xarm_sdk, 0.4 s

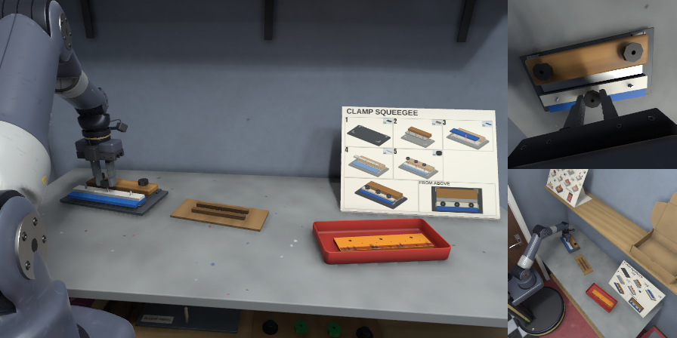R 633 187 69, 0 -1 -100, -9 -100 1, 29. Base. Camera -174 -291 458, 92 7 -38, 8 -100 1
arm.set_servo_cartesian([633.1, 187.0, 69.4, 179.5, 0.1, -5.4])
arm.set_gripper_position(223)
base.move(0.0, 0.0, 0.0)

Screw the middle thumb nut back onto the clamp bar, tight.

arm.set_servo_cartesian([633.5, 185.4, 63.9, 179.5, 0.1, -5.5])
arm.set_gripper_position(185)
base.move(-0.1, -0.1, 0.0)
